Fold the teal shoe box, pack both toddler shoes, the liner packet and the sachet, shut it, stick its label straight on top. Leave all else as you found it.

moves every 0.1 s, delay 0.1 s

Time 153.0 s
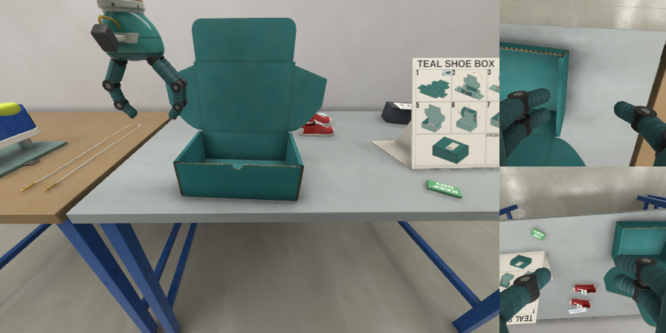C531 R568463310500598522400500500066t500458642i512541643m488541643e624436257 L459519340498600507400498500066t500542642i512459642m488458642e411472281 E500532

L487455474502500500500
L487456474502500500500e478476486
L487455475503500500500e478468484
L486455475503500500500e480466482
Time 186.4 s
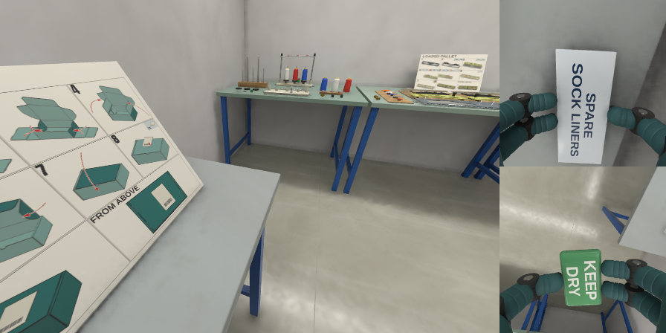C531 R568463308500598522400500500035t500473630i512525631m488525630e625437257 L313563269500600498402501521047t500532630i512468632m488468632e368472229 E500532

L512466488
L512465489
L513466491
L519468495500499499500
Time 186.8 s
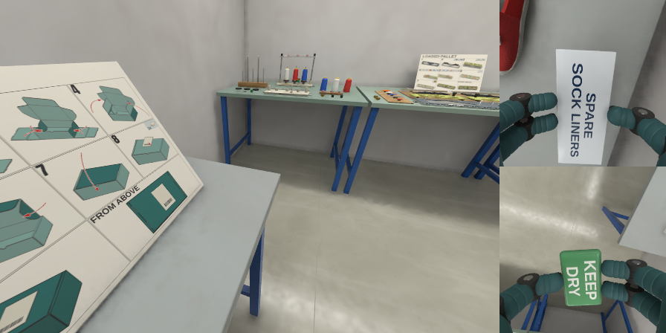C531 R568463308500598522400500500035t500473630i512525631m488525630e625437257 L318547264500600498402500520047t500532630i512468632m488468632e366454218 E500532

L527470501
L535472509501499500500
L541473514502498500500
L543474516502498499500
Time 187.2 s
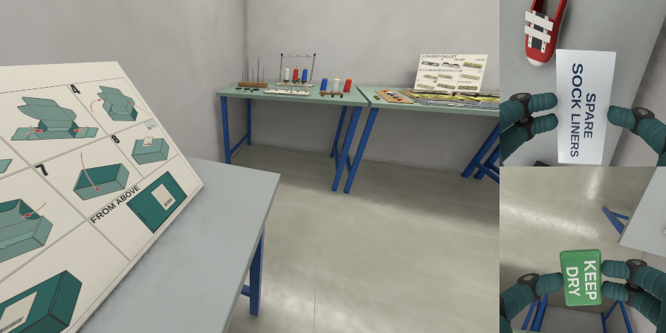C531 R568463308500598522400500500035t500473630i512525631m488525630e625437257 L329533264499600499402500519047t500532630i512468632m488468632e369440210 E500532

L543474517502498499500
L543474517502498499500
L543474516502498499500e504492491
L543474516502498499500
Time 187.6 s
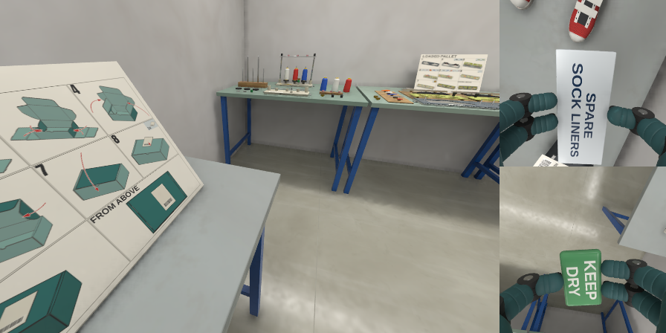C531 R568463308500598522400500500035t500473630i512525631m488525630e625437257 L348521272499600503401499516047t500532630i512468632m488468632e372432205 E500532

L544475517502498499500t500497499
L543475516502498499500
L543474516502498499500
L543474517502498500500t500498499
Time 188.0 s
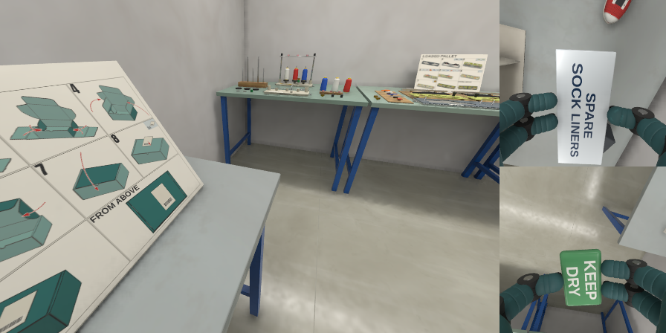C531 R568463308500598522400500500035t500473630i512525631m488525630e625437257 L367509280499600507401499512047t500532630i512468632m488468632e373430203 E500532

L543475517502498500500
L544475517502498499500
L544474517502498499500
L543474517502498499500
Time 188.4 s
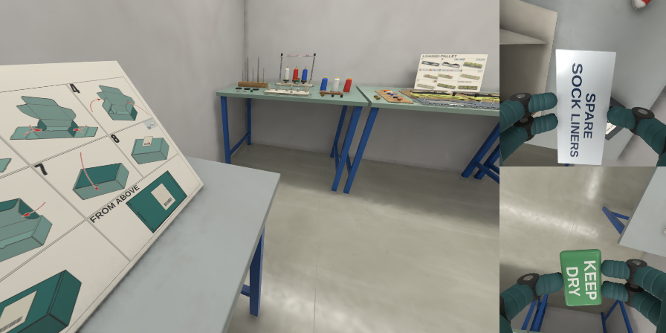C531 R568463308500598522400500500035t500473630i512525631m488525630e625437257 L387498288499599510400498509047t500532630i512468632m488468632e371433208 E500532

L543475516502498499500
L543475517502498500500
L543474517502498500500e505517546
L543474517502498500500e510511547
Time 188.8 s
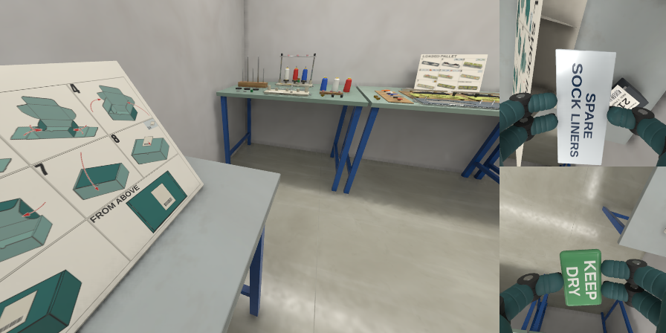C531 R568463308500598522400500500035t500473630i512525631m488525630e625437257 L406486295499599514400498505047t500532630i512468632m488468632e370443223 E500532

L544474517503498500500e516509550
L544476517502498499500e520502547
L544474517502498499500e524486539
L544474516502498499500e527477533
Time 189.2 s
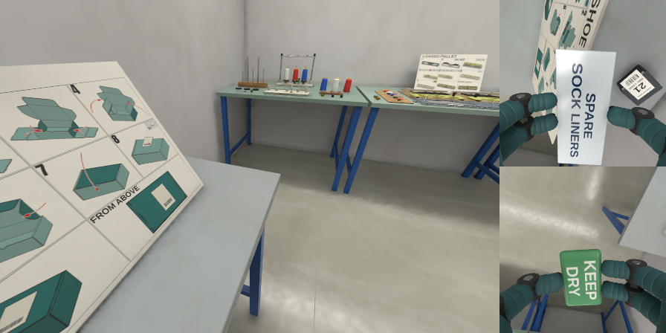C531 R568463308500598522400500500035t500473630i512525631m488525630e625437257 L426474303499598518400498502047t500532630i512468632m488468632e376446245 E500532

L541476515503498499500e527474526
L525486509e517483514
hold
L499500500
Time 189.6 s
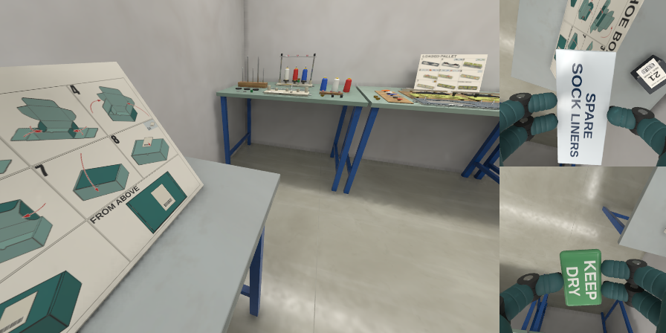C531 R568464308500598522400500500035t500473630i512525631m488525630e624437257 L442465309498598521400498499047t500532630i512468632m488468632e386437256 E500532

hold
hold
hold
L501500501
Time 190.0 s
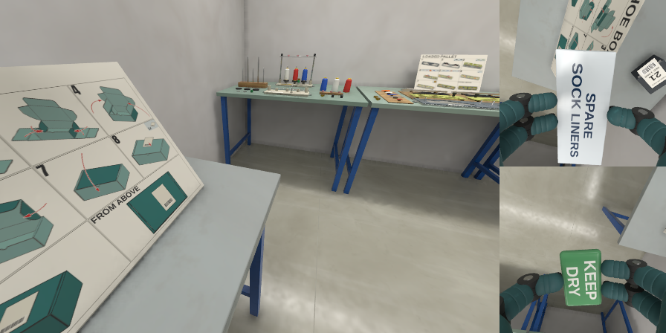C531 R568464308500598522400500500035t500473630i512525631m488525630e625437257 L442465309499598521400499499047t500532630i512468632m488468632e386437256 E500532

Ri500497498
hold
hold
B499500501
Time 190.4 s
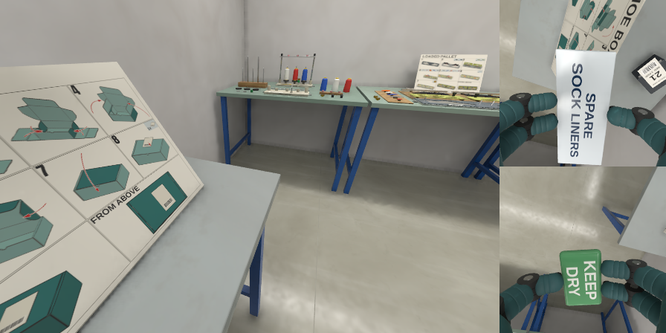C531 R568464308500598522400500500034t500473630i512524630m488525630e625437257 L443465310499598521400499499047t500532630i512468632m488468632e387437256 E500532

B492498508
B478495521
B464492535
B453490545
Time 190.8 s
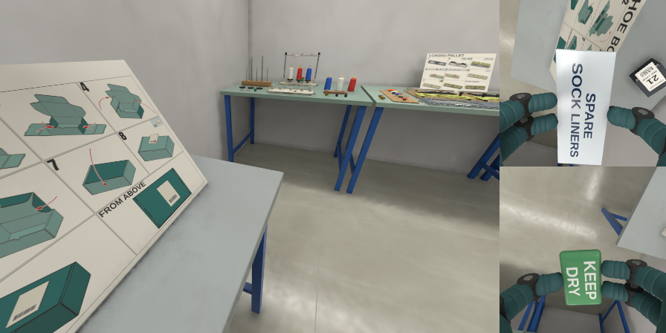C531 R568464309500598521400500500034t500473630i512524630m488525630e624437256 L443465310499598521400499499047t500532630i512468632m488468632e387437252 E500532

B447488550
B447488550
B453489545
B462492537
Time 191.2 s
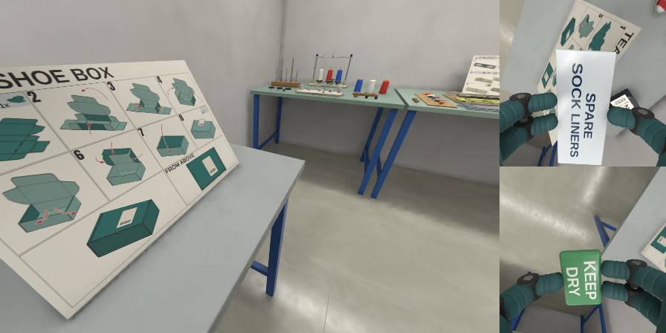C531 R568463308500598522400500500034t500473630i512524630m488525630e625437258 L442465309499598521400499499047t500532630i512468632m488468632e387437257 E500532

B476495524
B490498510
L500502505499500501500 B497501506
L500502505 B494505513
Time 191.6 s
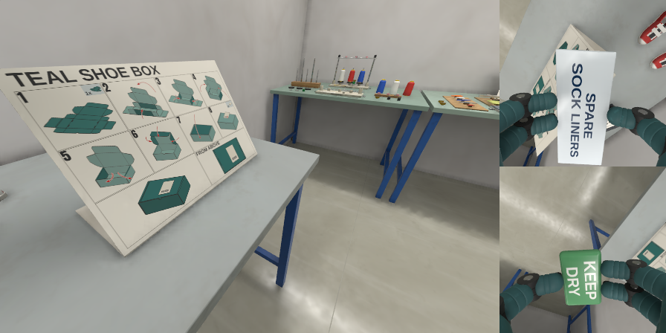C531 R568463308500598522400500500034t500473630i512524630m488525630e624437258 L443464309499598522400499499047t500532630i512468632m488468632e386437257 E500532

B487509524
B480513535
B474516544
B469518552
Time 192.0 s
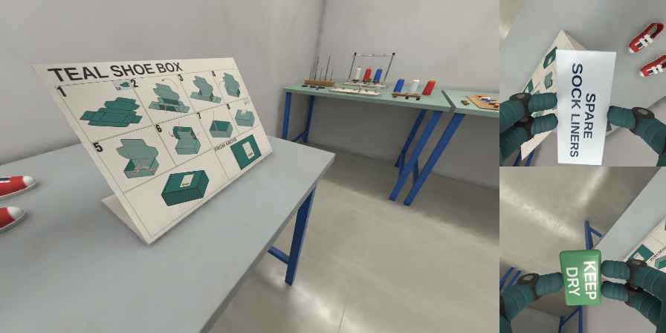C531 R568464308500598522400500500034t500473630i512524630m488525630e624437257 L443465310498598521400498499047t500532630i512468632m488468632e387437256 E500532

B465520559
B461522565
B458523571
B456524575
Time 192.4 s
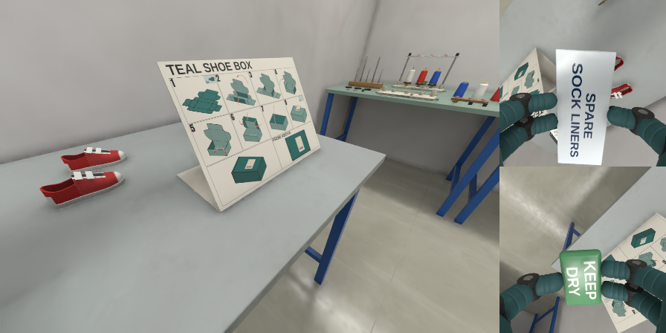C531 R568464308500598521400500500034t500473630i512524630m488525630e621437258 L443465310498598521400498499047t500532630i512468632m488468632e384437251 E500532

B455525577
B454525578
B454525578
B455525576
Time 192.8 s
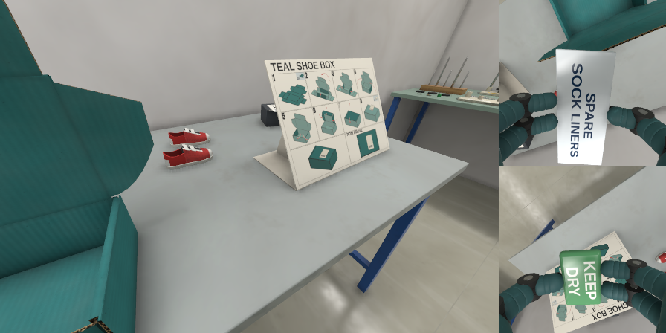C531 R568464308500598521400500500034t500473630i512524630m488525630e625437257 L442465310498598521400498500047t500532630i512468632m488468632e387437256 E500532

B457524573
B459523570
B462522565
B466520558
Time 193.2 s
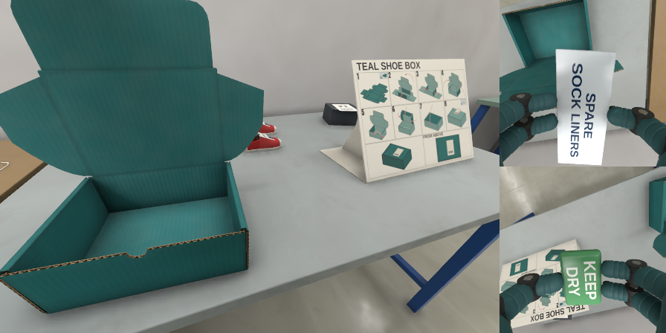C531 R568464308500598521400501500034t500473630i512524630m488525630e625437257 L442465310498598521400499500047t500532630i512468632m488468632e387437257 E500532

B471517550
B476514542
B481511533
B487508523
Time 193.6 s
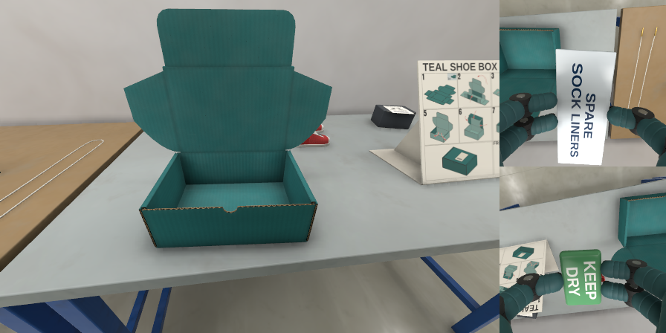C531 R568463308501598522400501500034t500473630i512524630m488525630e625437257 L442465310499598521400499500047t500532630i512468632m488468632e387437257 E500532

B493505513
hold
hold
hold
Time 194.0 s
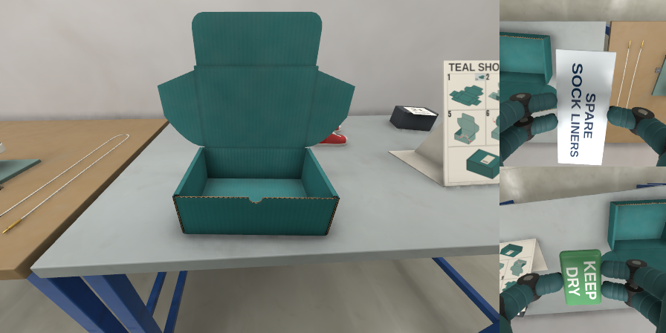C531 R568464308500598522400501500034t500473630i512524630m488525630e625437257 L442465310498598521400498500047t500532630i512468632m488468632e387437257 E500532

hold
hold
hold
hold
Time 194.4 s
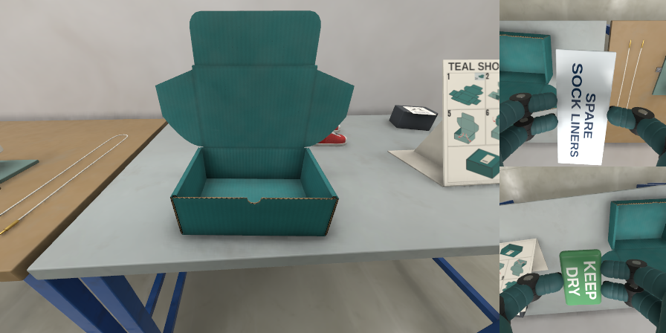C531 R568464308500598522400500500034t500473630i512524630m488525630e625437257 L442465310498598521400498499047t500532630i512468632m488468632e387437257 E500532

hold
L515517504499500500500
L530533508497500500500
Ri500498500 L537540511496501500500
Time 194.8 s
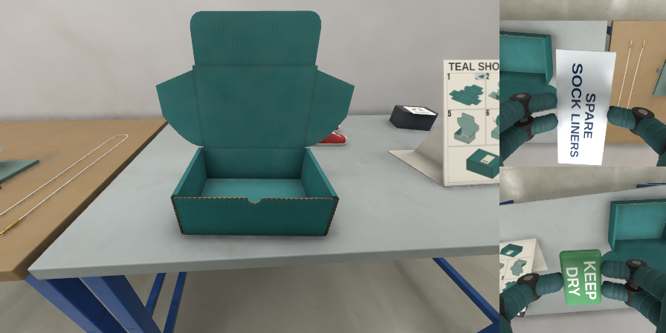C531 R568464308500598522400500500034t500473630i512524630m488525630e625437257 L445468310498598520400498499047t500532630i512468632m488468632e388438258 E500532

L536539511497501500500
L535539509497500500500
L535539509497500500500
L536539510497500499500
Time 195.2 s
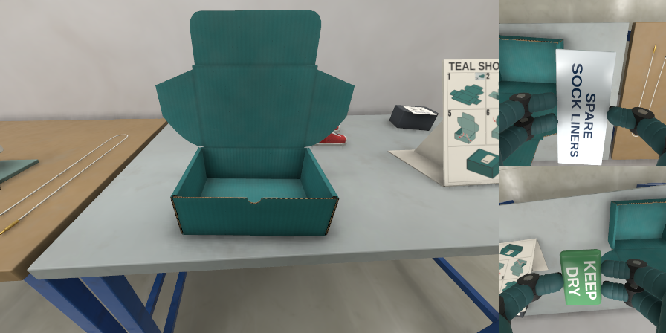C531 R568464308500598522400500500035t500473630i512525630m488525630e624437257 L461485314498599515400498500047t500532630i512468632m488468632e398445270 E500532

L536539510497500499500e527517520
L535539509498501500500
L535539509498501500500
L535539509497500499500
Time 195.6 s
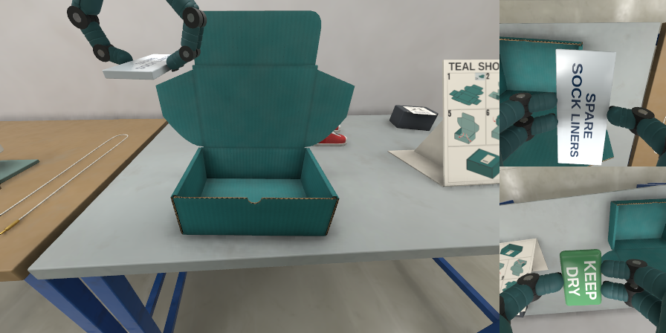C531 R568464308500598522400500500035t500473630i512525630m488525630e624437257 L475501318498599510400498501047t500532630i512468632m488468632e410453280 E500532

L535538510497500499500
L536539510497501500500
L535539509497501500500
L534539509498500500500
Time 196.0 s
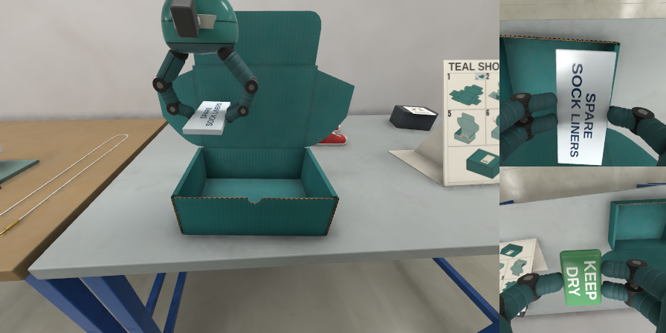C531 R568464308500598522400500500035t500473630i512525630m488525630e625437257 L493521323498600504400498502047t500532630i512468632m488468632e426463286 E500532

L532540509498500500500
L523541506498500499500e528519501
L512542503
L504543501
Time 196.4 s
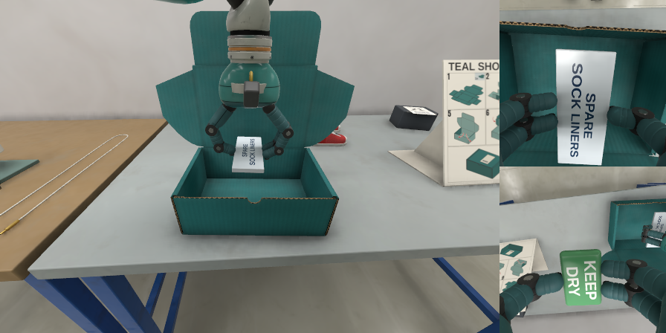C531 R568464308500598522400500500035t500473630i512525630m488525630e624437257 L506539326498600500400498502047t500532630i512468632m488468632e442473288 E500532

L501543500
L500539500
L500533500
L500525500
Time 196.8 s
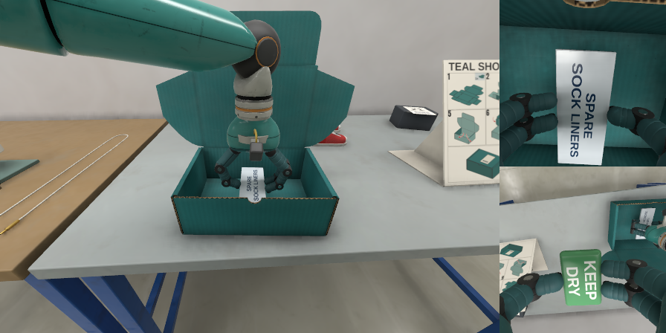C531 R568464308500598522400500500035t500473630i512525630m488525630e625437257 L508557326499600500400499502047t500532630i512468632m488468632e446483287 E500532

L500517500m500501500
L499510500t500499500i500501500
L500504500t500501501i500499501m500499501
L500500500t500502503i500498503m500498503
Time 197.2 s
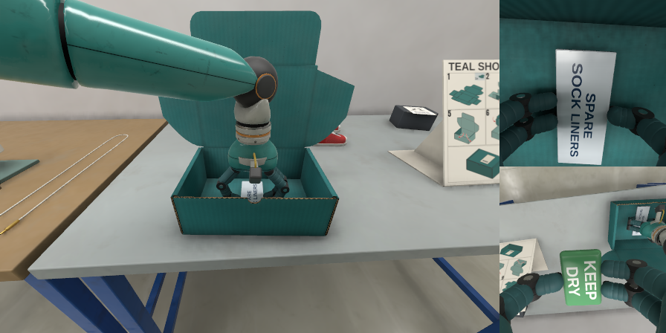C531 R568464308500598522400500500035t500473630i512525630m488525630e624437257 L507565326499600500400499502047t500532630i512468632m488468632e447488285 E500532

L500499500t500503505i500497505m500497505
L500499500i500497504m500497504
L500499500t500501502i500497503m500497503
L500500500i500496502
